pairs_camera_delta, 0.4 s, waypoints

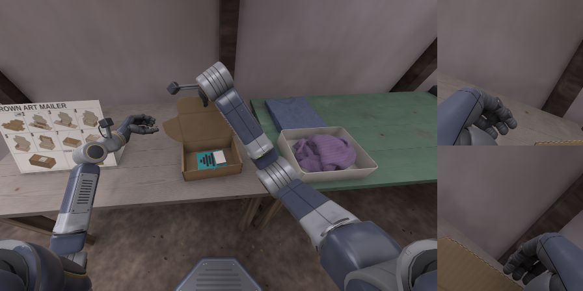R -54 -178 592, -6 34 94, -16 -93 33, 36, tips 15 22 124, 21 72 125, 4 73 125, -12 73 122, -28 75 109. L -265 -83 639, 76 -6 65, 46 76 -47, 36, tips 15 -22 124, 21 -72 125, 4 -72 125, -12 -73 121, -28 -75 109. Base. Head 0 48. Camera 624, 0 -67 -75

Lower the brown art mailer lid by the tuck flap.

R: position x=+0 y=+0 z=+0 grip=-12 thumb thumb_x=+0 thumb_y=+6 thumb_z=+0 index index_x=+0 index_y=-8 index_z=+0 middle middle_x=+0 middle_y=-8 middle_z=+0 ring ring_x=+0 ring_y=-9 ring_z=+0 little little_x=+0 little_y=-9 little_z=+0 | L: position x=+0 y=+0 z=+0 grip=-1 thumb thumb_x=+0 thumb_y=+0 thumb_z=+0 index index_x=+0 index_y=+0 index_z=+0 middle middle_x=+0 middle_y=+0 middle_z=+0 ring ring_x=+0 ring_y=+0 ring_z=+0 little little_x=+0 little_y=+0 little_z=+0 | base forward=+0 left=+0 turn_left=+0.0 | head pan=-0.1 tilt=+0.0
